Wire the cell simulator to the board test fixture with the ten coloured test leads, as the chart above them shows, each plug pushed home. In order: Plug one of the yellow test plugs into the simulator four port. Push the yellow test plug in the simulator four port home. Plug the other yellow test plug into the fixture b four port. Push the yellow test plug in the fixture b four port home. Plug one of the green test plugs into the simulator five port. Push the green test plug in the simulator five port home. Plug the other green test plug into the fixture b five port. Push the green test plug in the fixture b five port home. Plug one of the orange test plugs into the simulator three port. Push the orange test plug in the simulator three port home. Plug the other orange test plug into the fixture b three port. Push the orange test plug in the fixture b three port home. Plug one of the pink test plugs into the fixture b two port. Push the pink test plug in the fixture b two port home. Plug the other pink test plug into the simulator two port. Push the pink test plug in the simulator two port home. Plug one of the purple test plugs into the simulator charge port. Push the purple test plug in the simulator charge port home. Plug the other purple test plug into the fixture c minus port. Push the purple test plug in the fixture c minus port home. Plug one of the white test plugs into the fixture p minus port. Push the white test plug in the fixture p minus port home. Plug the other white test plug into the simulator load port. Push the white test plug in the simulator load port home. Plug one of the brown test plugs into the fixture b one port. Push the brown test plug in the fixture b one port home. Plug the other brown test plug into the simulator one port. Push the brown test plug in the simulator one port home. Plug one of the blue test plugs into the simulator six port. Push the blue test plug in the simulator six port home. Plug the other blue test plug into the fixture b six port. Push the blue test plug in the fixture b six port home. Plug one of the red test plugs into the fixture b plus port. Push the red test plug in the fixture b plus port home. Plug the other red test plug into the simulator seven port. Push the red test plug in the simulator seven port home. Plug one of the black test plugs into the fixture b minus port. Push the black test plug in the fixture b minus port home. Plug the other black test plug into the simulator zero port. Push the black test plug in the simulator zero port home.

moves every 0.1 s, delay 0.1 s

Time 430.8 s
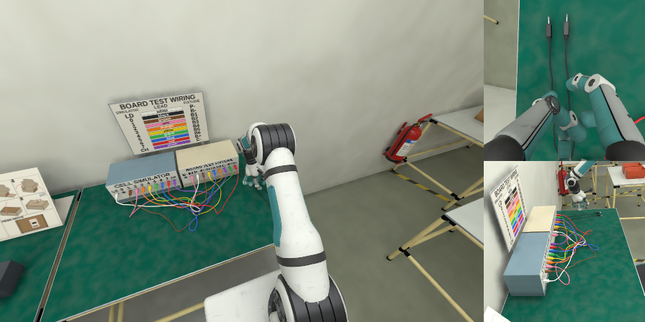C543 R529696411530591472427541555039t500528600i517494647m516522609r484522608l482494646e523577348

R542500477496532493500
R533507480496526494500
R522516485497517496500
R513523489499509498500
R506524492
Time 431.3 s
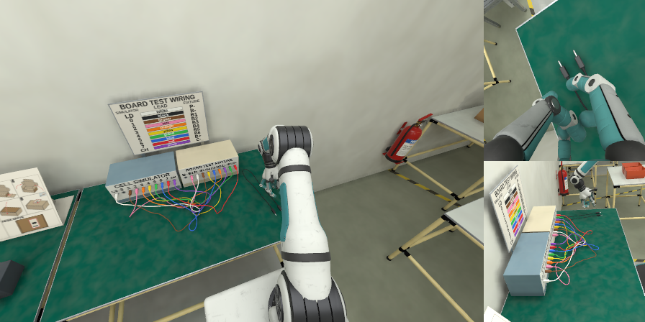C543 R544702401523587456460550577039t500528600i517494647m516522609r484522608l482494646e532581351

R503521495
R501514497
R500506498
R500502498500500500500
R500500499
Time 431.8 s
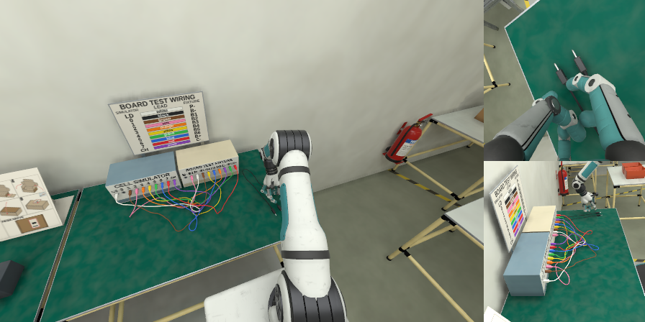C543 R545709400523587456460550577039t500528600i517494647m516522609r484522608l482494646e532585353

hold
hold
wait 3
R500500499
hold
hold
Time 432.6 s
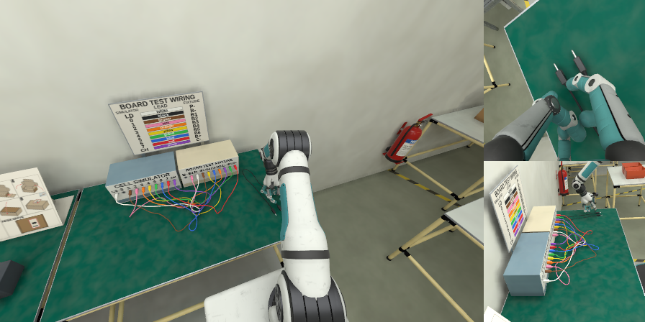C543 R545709400523587456460550577039t500528600i517494647m516522609r484522608l482494646e532585353

hold
R501501498
R502503496
R504508492
R505512490
R504515492
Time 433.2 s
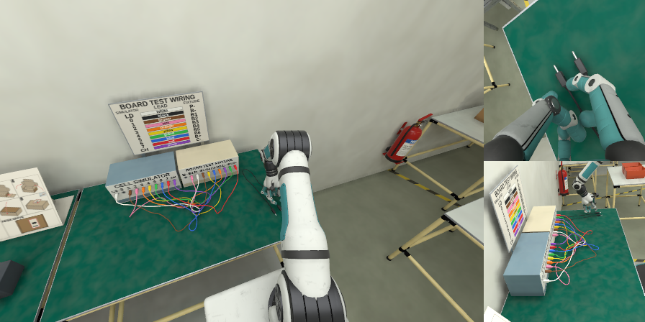C543 R546711398523587456460550577039t500528600i517494647m516522609r484522608l482494646e533586353

R502514496
R501510498
R500505499
hold
hold
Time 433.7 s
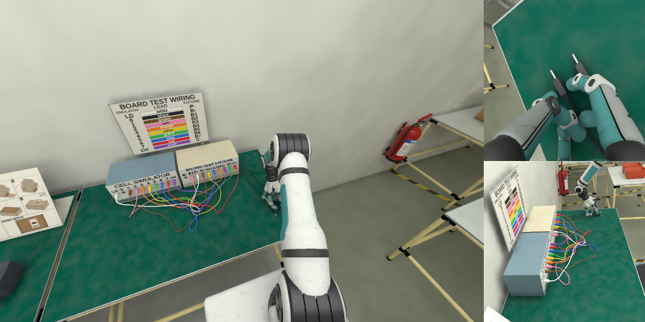C543 R547717396523587456460550577039t500528600i517494647m516522609r484522608l482494646e533589354

hold
Ri491503497l509503497
Ri487504493l513504493
Ri487504493l513504493
Ri488504492l512504492
Ri487502492l513502492
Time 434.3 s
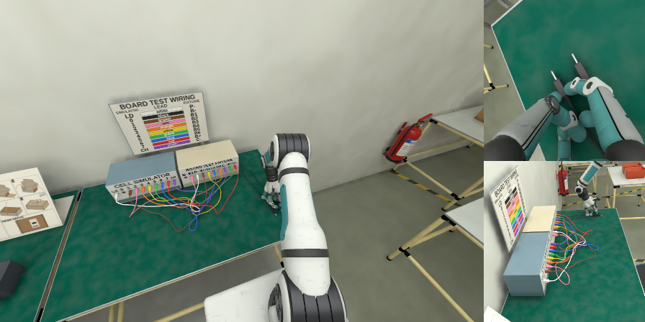C543 R547717397523587456460550577039t500528600i512498644m516522609r484522608l488498644e533589354

hold
hold
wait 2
R501497499
R501493499
R500486499
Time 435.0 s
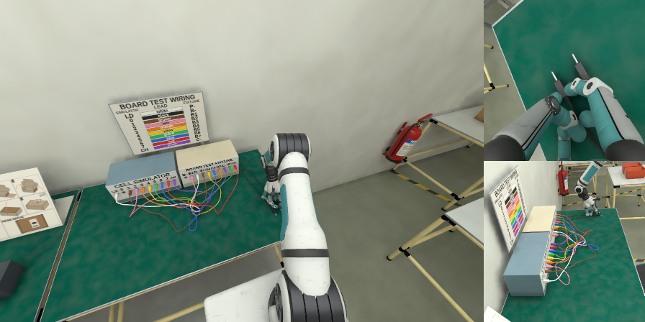C543 R547717396523587456460550577039t500528600i511498644m516522609r484522608l488498643e533589354

R500478499
R500471499
R500466499
R500463499
R501463499
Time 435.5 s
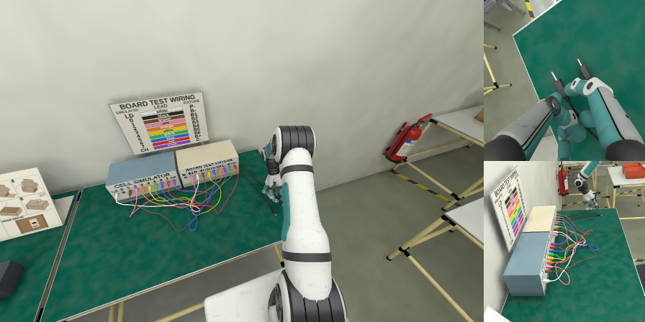C543 R547703396523587456460550577039t500528600i511498644m516522609r484522608l488498643e533580350

R501468499
R501474499
R500482500
R500491500
R500496500
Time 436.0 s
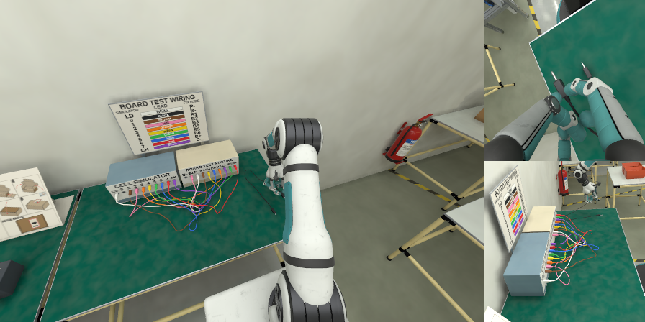C543 R547689397523587456460550577039t500528600i511498644m516522609r484522608l488498643e533571345

hold
hold
hold
B500503500
B500511500
B500522500
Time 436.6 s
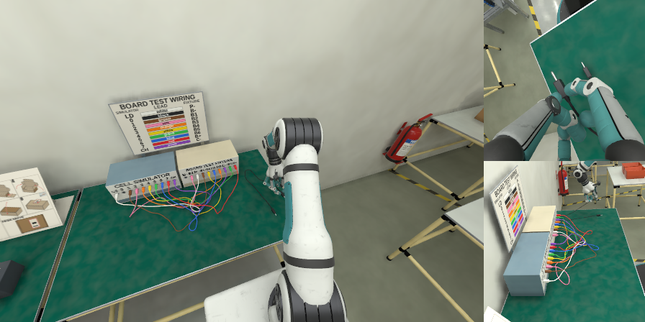C543 R546689397523587456460550577039t500528600i511498644m516522609r484522608l488498643e532571344

B500534500
B500544500
B500553501
B500559501
B500563500
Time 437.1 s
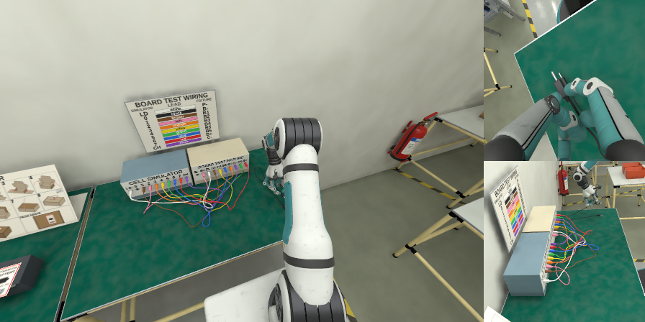C543 R546689397523587456460550577039t500528600i511498644m516522609r484522608l488498644e529571343

B500564500
B500564501
B499561501
B499556500
B500550500
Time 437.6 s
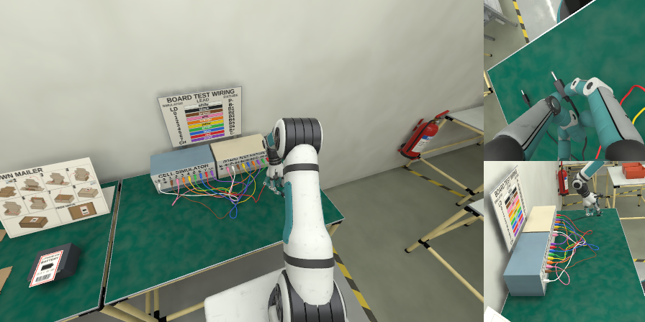C543 R547689397523587456460550577039t500528600i511498644m516522609r484522608l488498644e531571344

B500541500
R502500500 B500531500
B500519501
B500508501
hold
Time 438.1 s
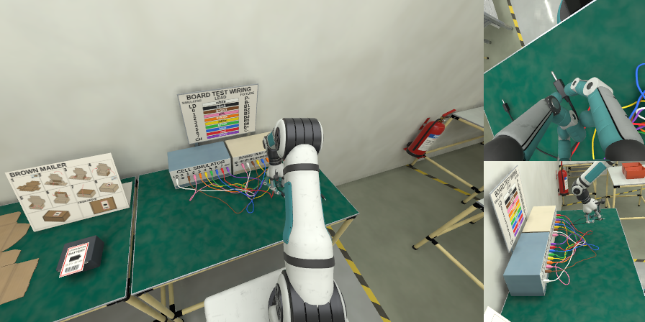C543 R548688397523587456460550577039t500528600i511498644m516522609r484522608l488498644e535571345

hold
hold
hold
hold
hold
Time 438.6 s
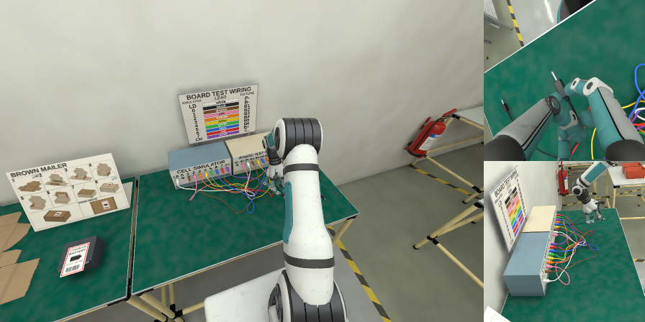C543 R547689397523587456460550577039t500528600i511498643m516522609r484522608l488498644e533571345

hold
R500499500500503500500
R498499502501507500500
R494499505503516501500
R489499508505527501500
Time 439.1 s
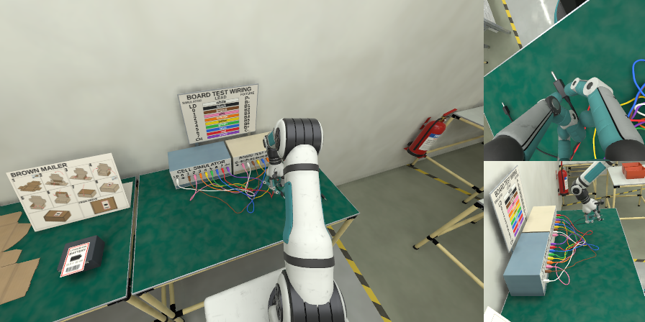C543 R545689398517588455470548582039t500528600i511498644m516522609r484522608l488498644e534572345

R486499512506538500500
R483499513506545500500
R482499514507548499500
R480498513507549498500
R479498512505549497500
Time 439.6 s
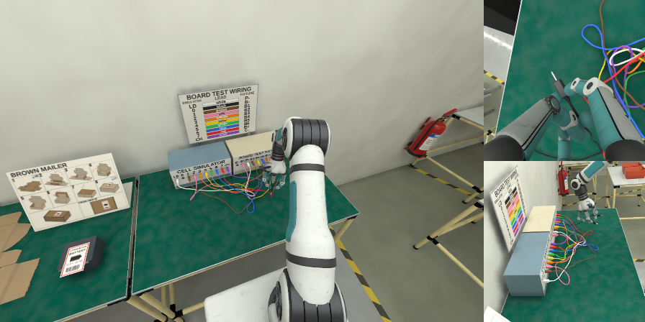C543 R536689405487592463535539585039t500528600i511498644m516522609r484522608l488498644e538572345

R479498512503549498500
R479499513502549499500
R479499512500549499500
R478499511500549500500
R477499511500549502500
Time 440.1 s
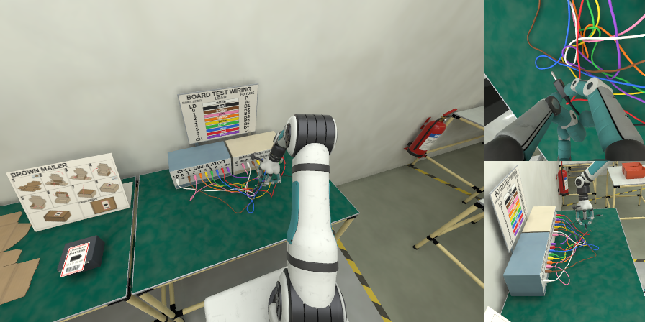C543 R523689413468594488591534523039t500528600i511498644m516522609r484522608l488498643e539566341

R477499511500549504500
R476499511501549505500
R475499510502549505500
R475500511503548505500
R474502514504545505500
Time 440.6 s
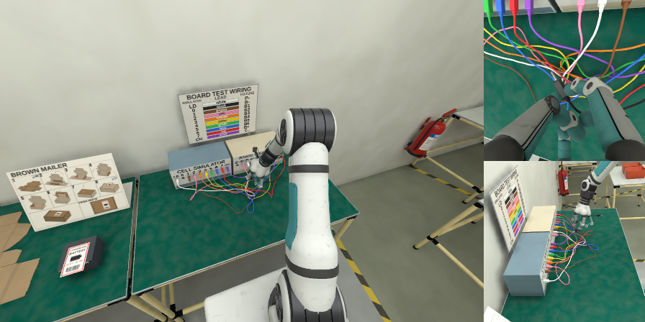C543 R509689421466591526565542437039t500528600i511498644m516522609r484522608l488498643e532559335

R475505517505541504500
R479514522505530503500
R483522526504518502500
R488521525503508501500
R492513521502502500500
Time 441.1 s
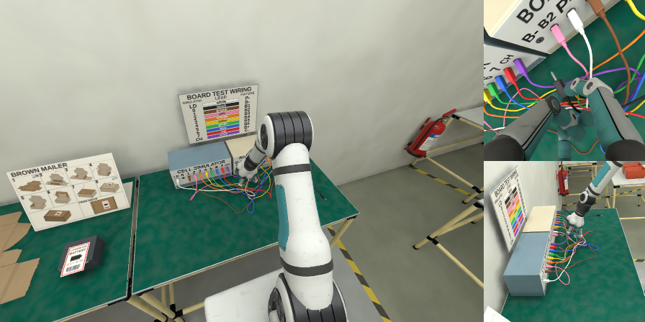C543 R499697434479587545526549417039t500528600i511498644m516522609r484522608l488498643e523566340

R496506513
R498501506
hold
R500499500
hold
